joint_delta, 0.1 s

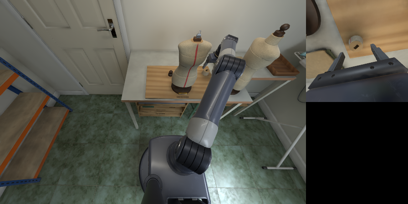R joints 27 69 25 7 76 -34, 698 -298 95, 22 3 -98, -10 100 0, 83. Torso joints 453. Base. Camera 11 152 664, 53 0 -85, 0 -100 0

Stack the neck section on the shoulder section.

R500511495500492500500 B500500500
